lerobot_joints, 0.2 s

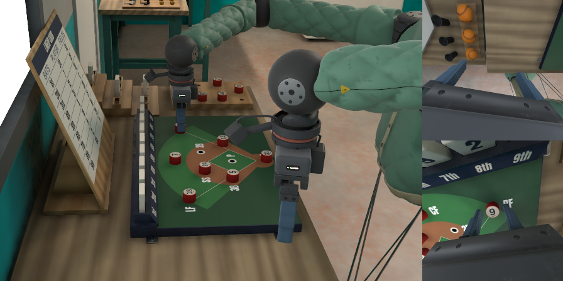R joints 87 39 -90 112 -93 89 -120, 701 -83 868, 0 0 -100, 23 -97 0, 46. L joints 34 125 -33 130 116 -76 17, 419 592 1062, 0 0 -100, 0 -100 0, 110. Torso joints 566. Base. Camera 457 1313 1538, 10 -89 -45, -99 -13 4
{"right_j1.pos": 86.7, "right_j2.pos": 38.7, "right_j3.pos": -89.8, "right_j4.pos": 111.8, "right_j5.pos": -93.2, "right_j6.pos": 89.1, "right_j7.pos": -120.4, "right_grip.pos": 42, "left_j1.pos": 33.7, "left_j2.pos": 124.8, "left_j3.pos": -33.4, "left_j4.pos": 129.5, "left_j5.pos": 115.6, "left_j6.pos": -76.2, "left_j7.pos": 16.8, "left_grip.pos": 100, "t1.pos": 566.0, "forward.pos": 0.0, "left.pos": 0.0, "turn_left.pos": 0.0}

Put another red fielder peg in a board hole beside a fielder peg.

{"right_j1.pos": 87.7, "right_j2.pos": 40.1, "right_j3.pos": -88.8, "right_j4.pos": 112.6, "right_j5.pos": -91.8, "right_j6.pos": 90.2, "right_j7.pos": -121.1, "right_grip.pos": 42, "left_j1.pos": 33.7, "left_j2.pos": 124.8, "left_j3.pos": -33.4, "left_j4.pos": 129.6, "left_j5.pos": 115.7, "left_j6.pos": -76.3, "left_j7.pos": 16.9, "left_grip.pos": 100, "t1.pos": 566.0, "forward.pos": 0.0, "left.pos": 0.1, "turn_left.pos": 0.0}
